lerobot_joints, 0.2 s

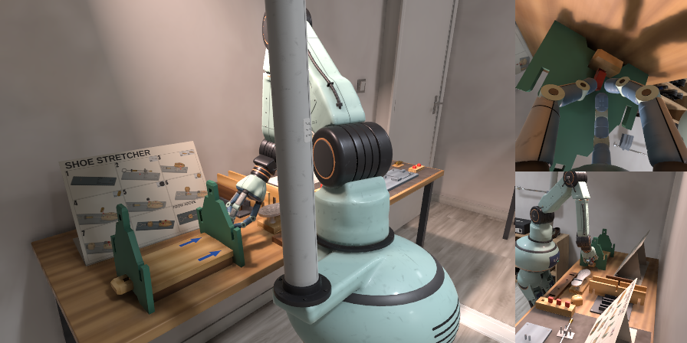R joints 21 36 128 61 49 102, 330 34 85, 0 68 -73, -100 0 1, 12, tips 0 -15 147, 12 7 146, -12 8 147. Torso joints 299. Base. Camera -367 546 510, 72 -63 -30, -66 -75 -1
{"j1.pos": 21.1, "j2.pos": 35.6, "j3.pos": 128.5, "j4.pos": 60.9, "j5.pos": 49.4, "j6.pos": 102.0, "grip.pos": 9, "thumb_x.pos": 0.0, "thumb_y.pos": -14.8, "thumb_z.pos": 146.7, "index_x.pos": 12.0, "index_y.pos": 7.0, "index_z.pos": 146.1, "middle_x.pos": -11.5, "middle_y.pos": 7.6, "middle_z.pos": 146.6, "t1.pos": 298.9, "forward.pos": 0.0, "left.pos": 0.0, "turn_left.pos": 0.0}

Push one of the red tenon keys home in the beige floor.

{"j1.pos": 20.7, "j2.pos": 33.5, "j3.pos": 128.5, "j4.pos": 59.7, "j5.pos": 50.5, "j6.pos": 104.6, "grip.pos": 9, "thumb_x.pos": 0.0, "thumb_y.pos": -14.4, "thumb_z.pos": 146.8, "index_x.pos": 12.1, "index_y.pos": 7.2, "index_z.pos": 146.3, "middle_x.pos": -12.7, "middle_y.pos": 6.8, "middle_z.pos": 147.1, "t1.pos": 298.9, "forward.pos": 0.0, "left.pos": -0.1, "turn_left.pos": 0.0}
